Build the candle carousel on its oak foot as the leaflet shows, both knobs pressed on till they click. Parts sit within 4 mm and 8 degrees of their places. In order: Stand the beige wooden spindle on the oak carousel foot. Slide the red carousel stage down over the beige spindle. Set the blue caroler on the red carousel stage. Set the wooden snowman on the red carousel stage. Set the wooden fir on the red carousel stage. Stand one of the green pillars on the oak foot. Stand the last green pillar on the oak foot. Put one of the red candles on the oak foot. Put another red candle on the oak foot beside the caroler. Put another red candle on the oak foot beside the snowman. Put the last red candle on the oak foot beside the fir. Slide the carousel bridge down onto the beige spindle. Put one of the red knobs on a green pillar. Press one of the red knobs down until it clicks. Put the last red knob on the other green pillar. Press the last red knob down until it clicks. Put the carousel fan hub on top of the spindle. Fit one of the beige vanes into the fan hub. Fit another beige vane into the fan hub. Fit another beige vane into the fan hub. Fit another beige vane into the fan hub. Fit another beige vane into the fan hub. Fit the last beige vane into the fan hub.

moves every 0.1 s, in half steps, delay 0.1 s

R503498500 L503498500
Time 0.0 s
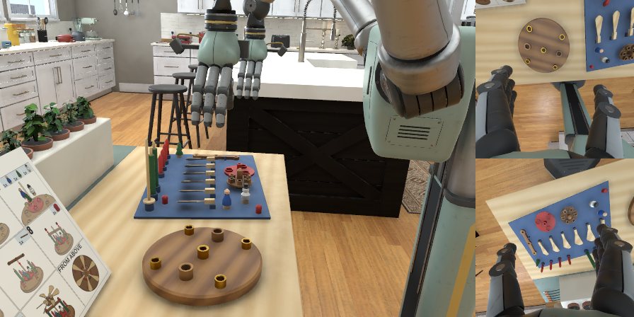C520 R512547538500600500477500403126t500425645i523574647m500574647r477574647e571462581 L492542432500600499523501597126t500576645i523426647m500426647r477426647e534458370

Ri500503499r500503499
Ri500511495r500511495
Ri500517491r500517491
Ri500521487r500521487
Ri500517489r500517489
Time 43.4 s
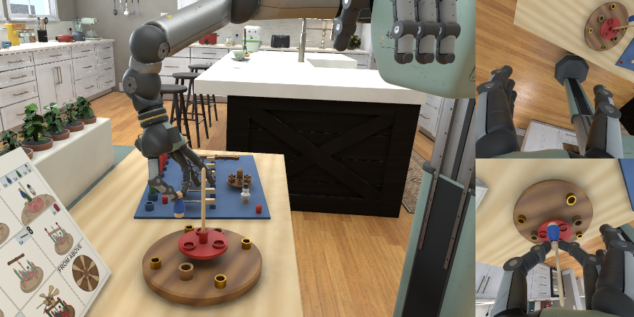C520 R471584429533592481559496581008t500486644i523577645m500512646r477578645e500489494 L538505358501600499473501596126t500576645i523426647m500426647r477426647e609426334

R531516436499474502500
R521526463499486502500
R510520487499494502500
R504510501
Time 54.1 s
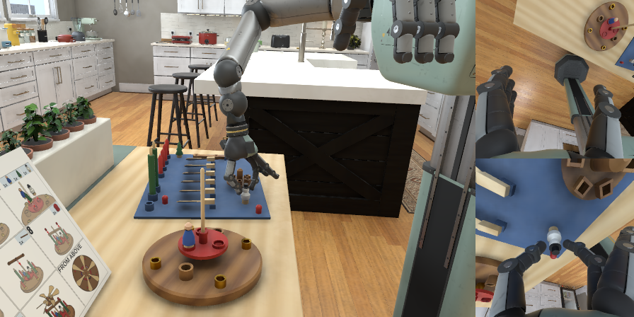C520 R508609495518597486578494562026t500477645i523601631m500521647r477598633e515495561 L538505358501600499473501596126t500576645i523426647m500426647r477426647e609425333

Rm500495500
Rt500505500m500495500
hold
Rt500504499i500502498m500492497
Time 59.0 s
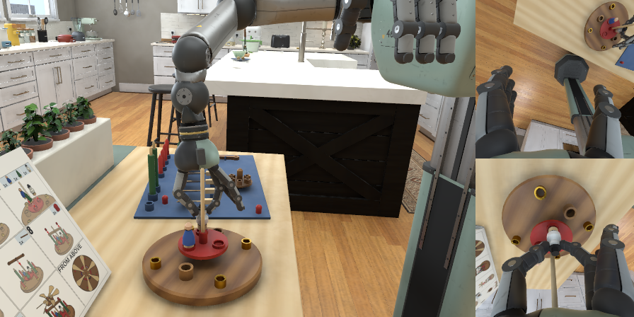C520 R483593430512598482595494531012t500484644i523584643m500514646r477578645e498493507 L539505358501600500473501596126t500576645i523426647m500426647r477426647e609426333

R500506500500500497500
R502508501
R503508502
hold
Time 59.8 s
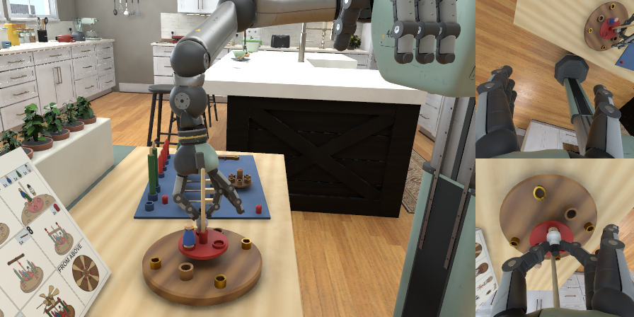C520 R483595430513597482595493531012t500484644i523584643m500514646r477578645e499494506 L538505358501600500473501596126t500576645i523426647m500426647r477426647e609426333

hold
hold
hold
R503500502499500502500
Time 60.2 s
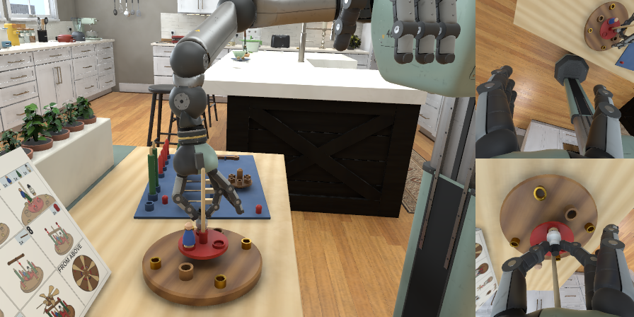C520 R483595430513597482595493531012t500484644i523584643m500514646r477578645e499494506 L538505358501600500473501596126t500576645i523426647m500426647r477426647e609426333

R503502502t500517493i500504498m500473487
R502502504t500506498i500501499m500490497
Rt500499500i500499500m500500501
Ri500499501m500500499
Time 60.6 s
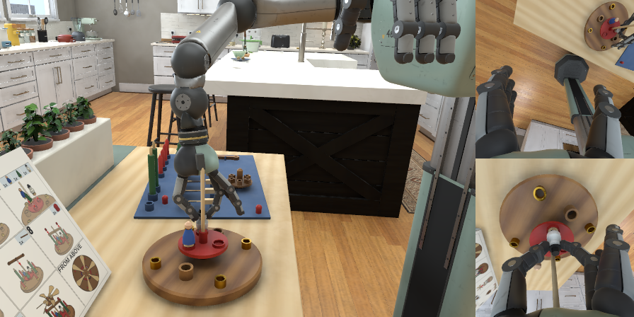C520 R483596430513597482595493531013t500484644i523585642m500515647r477578645e499495506 L539505358501600500473501596126t500576645i523426647m500426647r477426647e609426333

Ri500497502m500500499
Rt500499500m500500499
R502500501499500502500t500497500i500503498m500503500r500505498
Rt500496500m500504500
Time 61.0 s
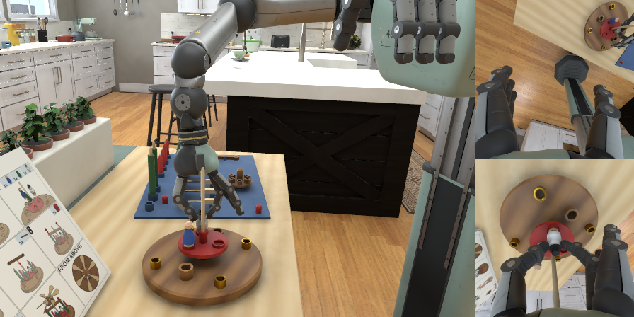C520 R483596430513597482595493531017t500482644i523583644m500517646r477578645e499495506 L538505358501600500473501596126t500576645i523426647m500426647r477426647e609426333

Rr500504498
Ri500509494r500510494
Ri500511492r500514492
Ri500510492r500513491
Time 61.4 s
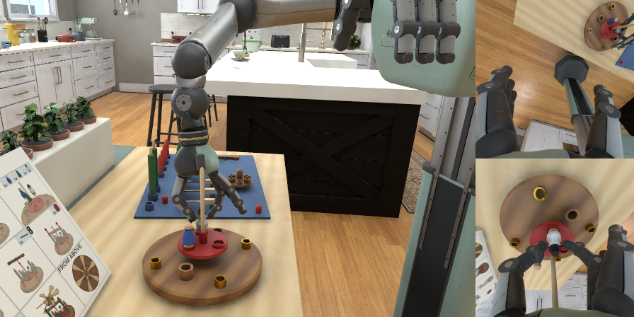C520 R483596430512597481595494531024t500478644i523590639m500520646r477586641e499495506 L538505358501600500473501596126t500576645i523426647m500426647r477426647e609426333

Ri500509493r500512491
Ri500507494r500505496
Rr500508493
R503494502t500497500m500502500
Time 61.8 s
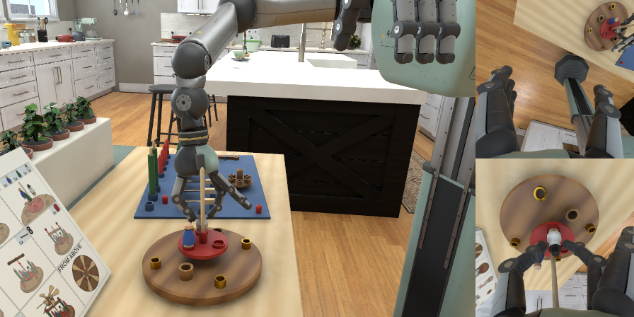C520 R483596430512597481595494531024t500478644i523601631m500520646r477598634e499495506 L538505358501600500473501596126t500576645i523426647m500426647r477426647e609426333

R503480502t500496500i500504497m500503500r500504496
R501462506500502500500t500499500i500504496m500501500
R496454522500506500500r500503498
R490456546500512500500i500501499r500504496
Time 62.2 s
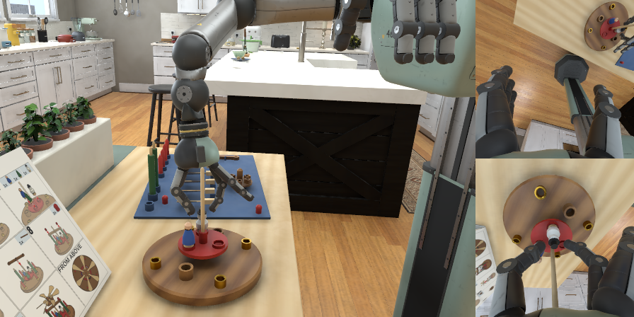C520 R483590431512598481595494530029t500476644i523602630m500522647r477600632e498493508 L538505358501600500473501596126t500576645i523426647m500426647r477426647e609426333

R485474579500524500500r500503497
R480494605500532500500r500501499
R478504614500536500500
R478508614498536499500e523500598
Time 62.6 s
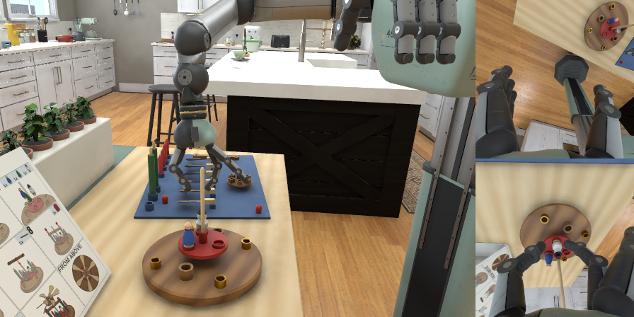C520 R479586449508598480599495511028t500477644i523603629m500522646r477603629e499490525 L538505358501600500473501596126t500576645i523426647m500426647r477426647e609426333

R477508616500536500500
R478506614500536500500
R479508613500536500500
R478510614500536500500
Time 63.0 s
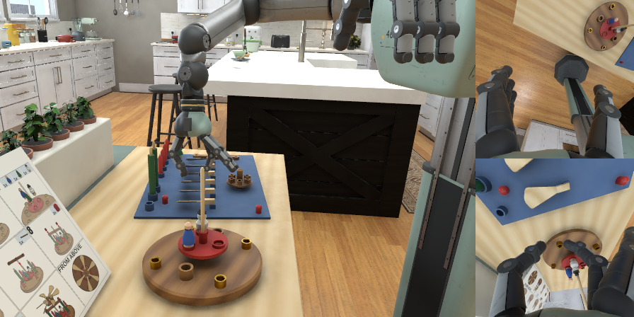C520 R473588474502597478599495484028t500477644i523603629m500522646r477603629e506490546 L538505358501600500473501596126t500576645i523426647m500426647r477426647e609426333

R478508614500536500500
R478506611500536500500e541494562
R479508613500536500500
R478506611500536500500
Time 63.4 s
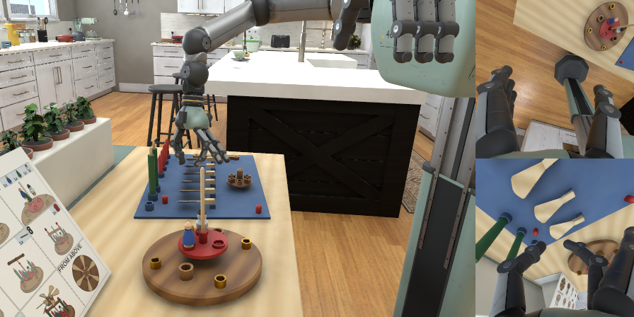C520 R468590498496597478590494457028t500477644i523603629m500522646r477603629e515491563 L538505358501600500473501596126t500576645i523426647m500426647r477426647e609426333

R478508611500536500500
R478508611500534500500
R478508614502536501500
R477506613502536501500
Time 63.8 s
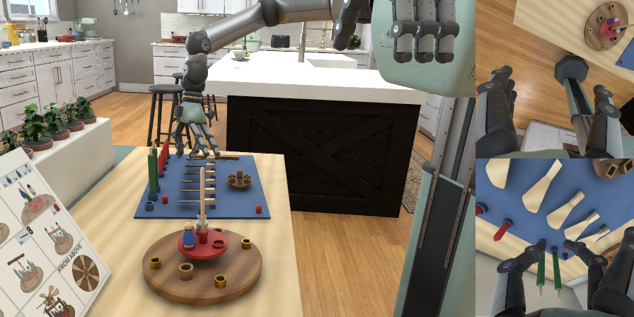C520 R463592523490597479575494435028t500477644i523603629m500522646r477603629e525491574 L538505358501600499473501596126t500576645i523426647m500426647r477426647e609426333

R479508610500536500500
R481508611500536500500e521494516
R478506611502536501500
R476506610502536501500
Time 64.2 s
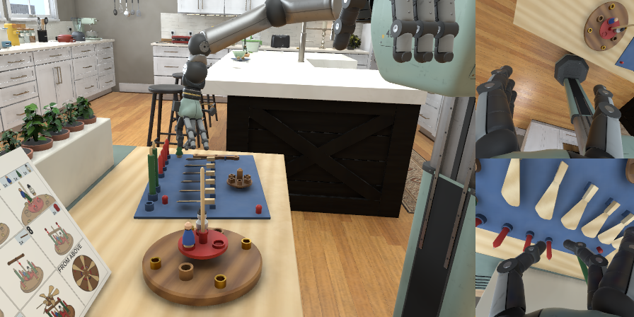C520 R457594548485597483555493417028t500477644i523603629m500522646r477603629e531491579 L538504358501600499473501596126t500576645i523426647m500426647r477426647e609426333

R481508611502536501500
R481506611502536501500
R479506603502534501500
R481506591502530501500
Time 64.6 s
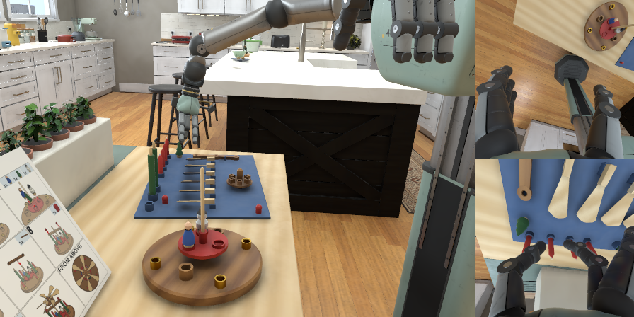C520 R453596570481597487533494406028t500477644i523603629m500522646r477603629e533492581 L538505358501600499473501596126t500576645i523426647m500426647r477426647e609426333

R487504573502524501500
R493502552500518500500
R496502525
R500504507502502501500
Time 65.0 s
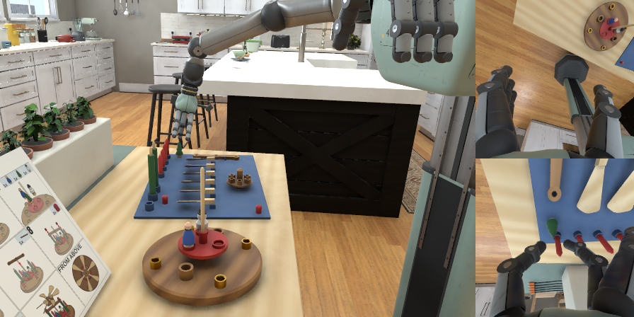C520 R449598587479597491514493401028t500477644i523603629m500522646r477603629e530494578 L538505358501600499473501596126t500576645i523426647m500426647r477426647e609426333

hold
hold
hold
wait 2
R504496495
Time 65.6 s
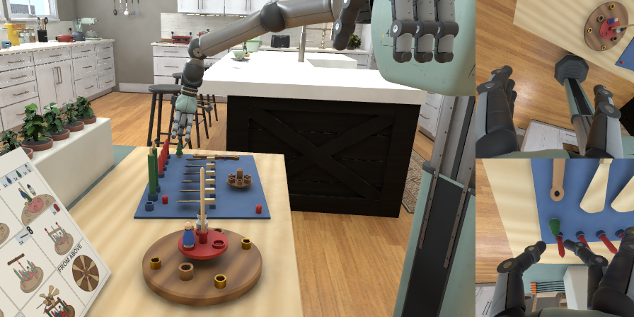C520 R449599587479597491514494401028t500477644i523603629m500522646r477603629e530495578 L538505358501600499473501596126t500576645i523426647m500426647r477426647e609426333

hold
R502496497
hold
hold
R504508495
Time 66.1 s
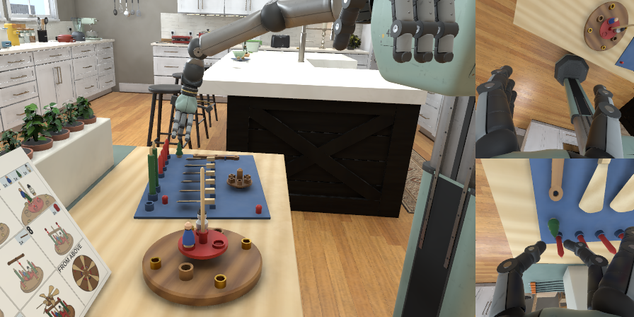C520 R449598587479597491514494401028t500477644i523603629m500522646r477603629e530495578 L538505358501600499473501596126t500576645i523426647m500426647r477426647e609426333

R503520492
R502528494
R502530497
R502526497
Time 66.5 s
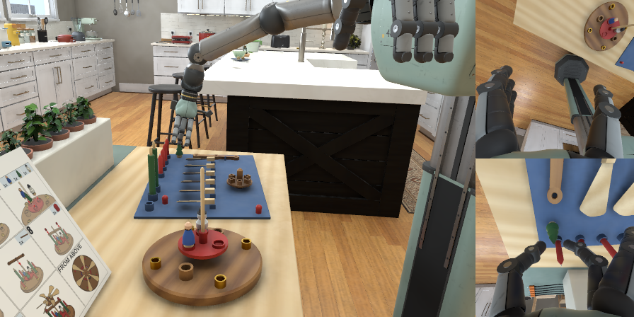C520 R449604586479597491514494401028t500477644i523603629m500522646r477603629e529497577 L538505358501600499473501596126t500576645i523426647m500426647r477426647e609426333

R504520498
R501510498
R503502500
hold
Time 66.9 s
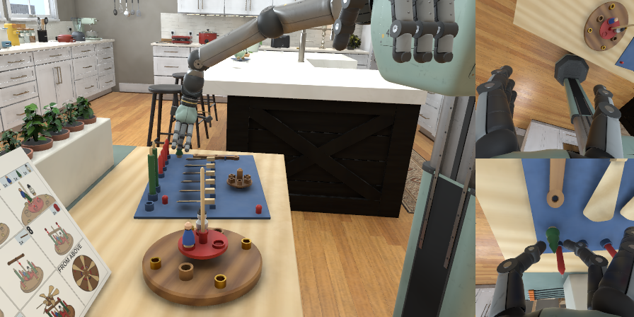C520 R448608586479597491514494401028t500477644i523603629m500522646r477603629e528500575 L538505358501600499473501596126t500576645i523426647m500426647r477426647e609426333

Rm500499500
Rt500501500m500497499
Rt500508498i500496503m500487496r500496503
Rt500502500i500501500m500498500r500500501
Rt500505499i500499501m500492498r500499501
Rt500498501i500502498m500505502r500502498
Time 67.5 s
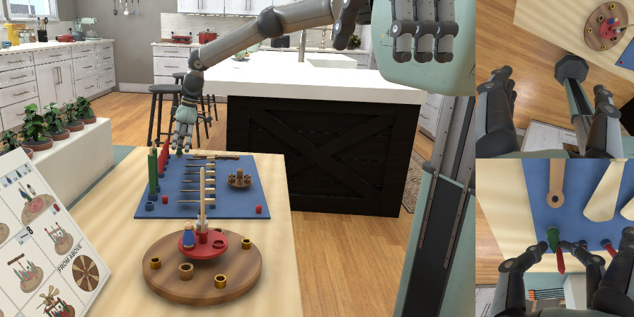C520 R449608586479597491514494401016t500480644i523600631m500514644r477600631e528500575 L538505358501600499473501596126t500576645i523426647m500426647r477426647e609426333

Ri500501499
Rt500498501
hold
hold
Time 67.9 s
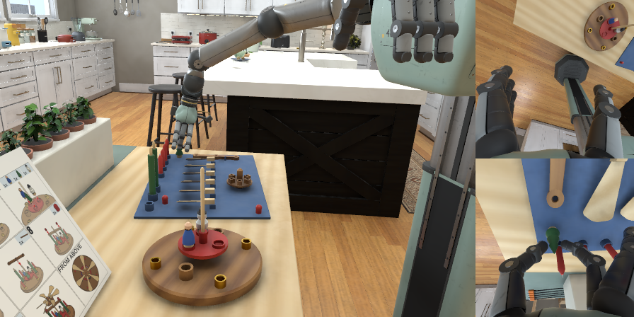C520 R449608586479597491514494401022t500479645i523602629m500519646r477602629e528500575 L538505358501600499473501596126t500576645i523426647m500426647r477426647e609426333

R503500500
R502502501t500501500m500499500
Rt500504500m500496500
hold
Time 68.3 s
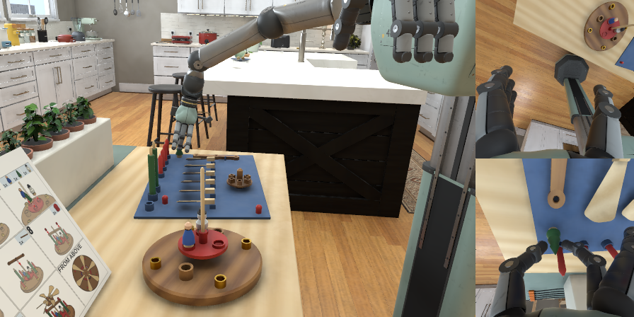C520 R448608586479597491514494401022t500479645i523602629m500519646r477602629e528500574 L538505358501600499473501596126t500576645i523426647m500426647r477426647e609426333

Rt500504500m500496500
Rt500504500m500496500
Rt500504500m500496500
Rt500499500m500498500
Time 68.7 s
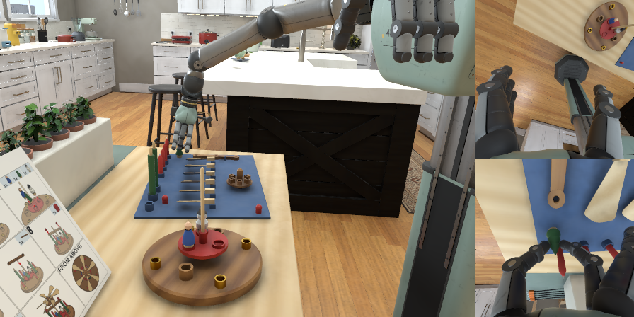C520 R448608586479597491514494401014t500483645i523602629m500515647r477602629e527500574 L538505358501600499473501596126t500576645i523426647m500426647r477426647e609426333

Rt500510496i500498502m500483493r500499501
Rt500520490i500495504m500469482r500497503
Rt500527485i500494505m500463475r500494505
Rt500525486i500494505m500466477r500494505
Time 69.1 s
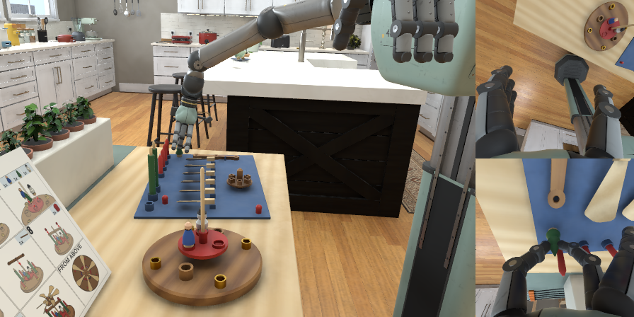C520 R448608586479597491514494401008t500485644i523599632m500511645r477601630e527500574 L538505358501600499473501596126t500576645i523426647m500426647r477426647e609426333

Rt500526487i500494505m500465478r500494505
Rt500526486i500493505m500463476r500494505
Ri500493504m500462475r500493505
Rt500526486i500493504r500493504
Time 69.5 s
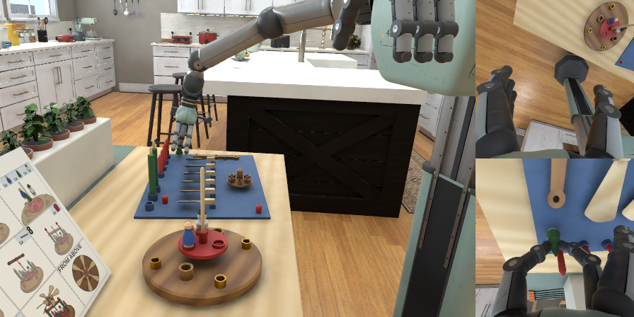C520 R448608586479597491514494401007t500486643i523592637m500511645r477594636e527500574 L538505358501600499473501596126t500576645i523426647m500426647r477426647e609426333

R504494498i500493504m500463475r500493504
R504476495i500493504r500493504
R506456489i500493504r500493504
R512438464500502500500i500493503r500493504
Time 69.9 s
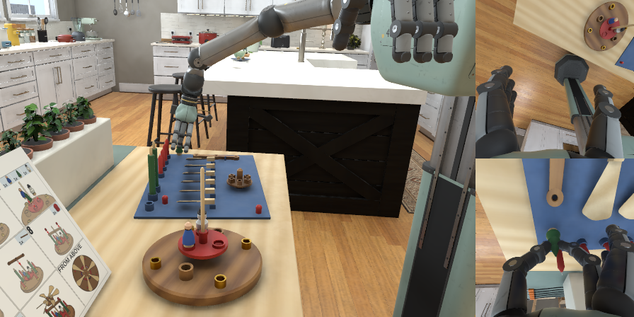C520 R448605586478597491514494401007t500486643i523584642m500511645r477585641e528499575 L538505358501600499473501596126t500576645i523426647m500426647r477426647e609426333

R518426433500504500500m500463476r500494503e531456531
R525432411500506500500
R529444396498508499500
R531454387498506499500
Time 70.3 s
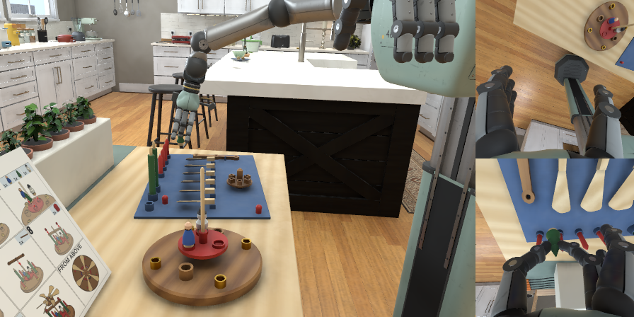C520 R453592570478597492511494401007t500486643i523578645m500511645r477579645e535491582 L539505358501600499473501596126t500576645i523426647m500426647r477426647e609426333

R532458386498506499500
R531460387500506500500
R532460386500506500500
R532462386498506499500e473492482
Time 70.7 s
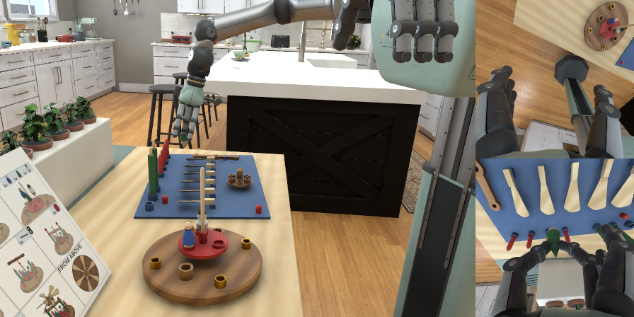C520 R459583546477597493506494400007t500486643i523578645m500511645r477578645e537489584 L538505358501600499473501596126t500576645i523426647m500426647r477426647e609426334

R531460383498506499500e461490472
R530460385498506499500e454492465
R532462386498506499500e450494460
R533462387498506499500e445492450
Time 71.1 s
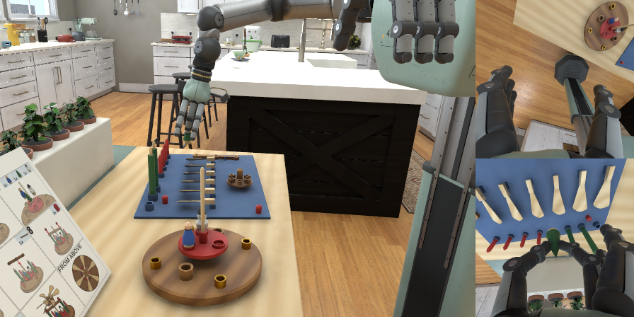C520 R465575521477597494501494400007t500486643i523578645m500511645r477578645e530487579 L538505358501600499473501596126t500576645i523426647m500426647r477426647e609426333

R532460386500506500500e440486444
R532460386500506500500e435466430 Le498500499
R533460384498506499500e434440415
R532460386498506499500e440420407
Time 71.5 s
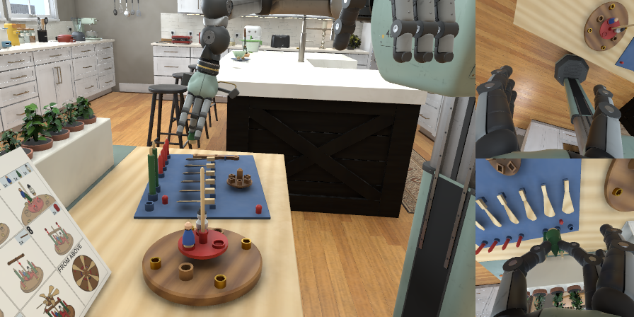C520 R472566496477597495496494400007t500486643i523578645m500511645r477578645e518483567 L538505358501600499473501596126t500576645i523426647m500426647r477426647e609426333

R532460389500506500500e448422397
R532460389500506500500e455436390
R533462387498506499500e465442385
R532462389498506499500e475446385
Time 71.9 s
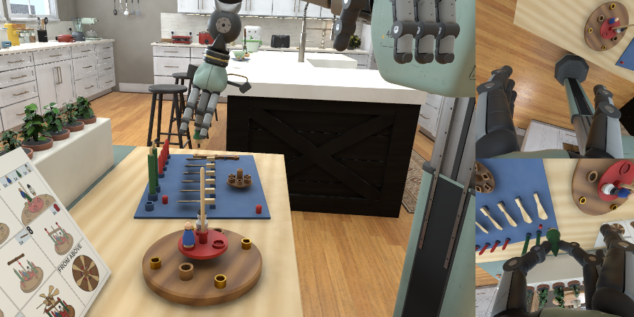C520 R478559474477597496492494400007t500486643i523578645m500511645r477578645e507467545 L538505358501600499473501596126t500576645i523426647m500426647r477426647e609426333

R532462389498506499500e484452382
R532462389498506499500e497448379
R532462389498506499500e504458380
R532476389500506500500e511466380
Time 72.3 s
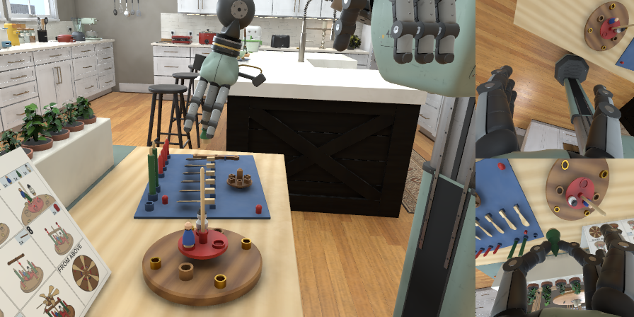C520 R485550447477597497487494401007t500486643i523578645m500511645r477578645e504454520 L538505358501600499473501596126t500576645i523426647m500426647r477426647e609426333

R531498390500506500500e515482378
R526540407498506499500e507518392
R522578429497506500500t500525487r500499500
R515602454497504500500
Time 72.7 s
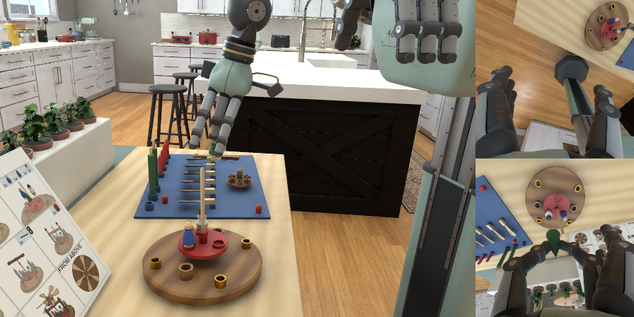C520 R491554424478597499482494402007t500486643i523578645m500511645r477578645e506451494 L539505357501600500473501596126t500576645i523426647m500426647r477426647e609426333

R511614473497504500500
R507614485
R505606494499500502500
R504586498
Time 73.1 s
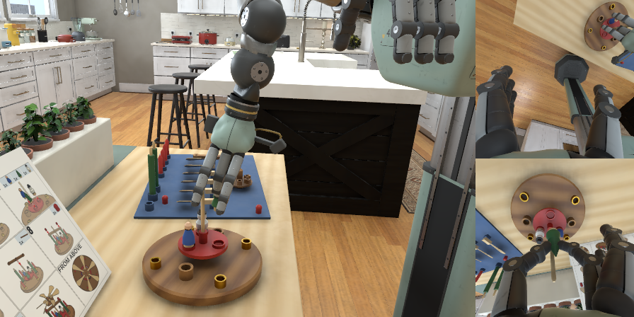C520 R493575418478597499479494402007t500486643i523578645m500511645r477577645e504468482 L538505358501600499473501596126t500576645i523426647m500426647r477426647e609426333

R504562501
R502534504
R502516504
R500504503
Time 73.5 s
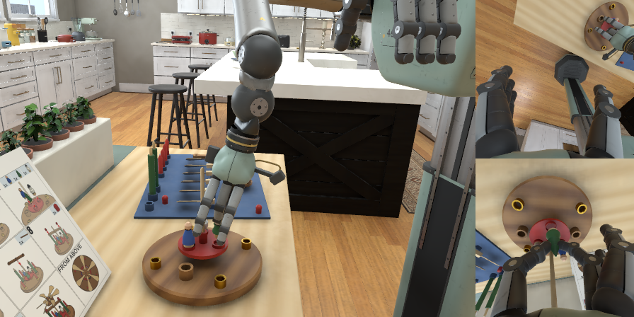C520 R493590417477597498479494402007t500486643i523578645m500511645r477577645e504479479 L539505358501600500473501596126t500576645i523426647m500426647r477426647e609426333

hold
hold
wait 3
R501498506
R501498508
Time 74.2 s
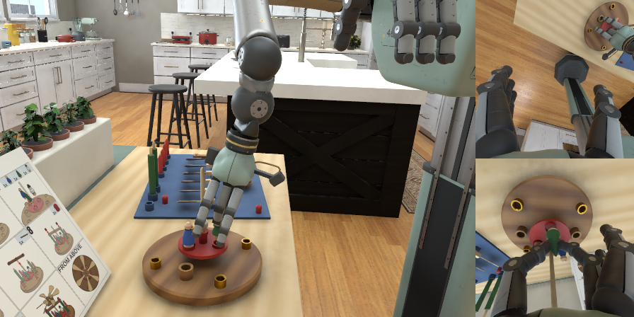C520 R493591417477597498480493402007t500486643i523578645m500511645r477577645e504479479 L538505358501600500473501596126t500576645i523426647m500426647r477426647e609426333

hold
hold
hold
R502506504
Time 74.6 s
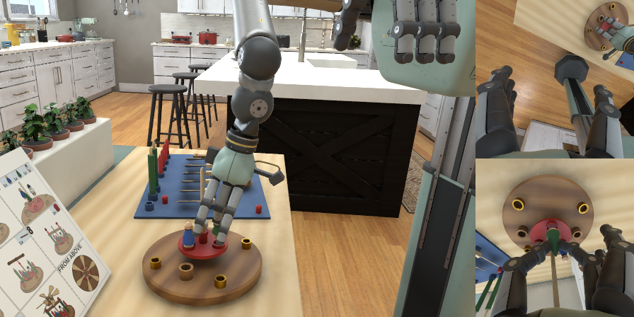C520 R493591418477597498480493402007t500486643i523578645m500511645r477577645e504479479 L538505358501600500473501596126t500576645i523426647m500426647r477426647e609426333

R502510507499500502500
R502510507
R502506504
hold
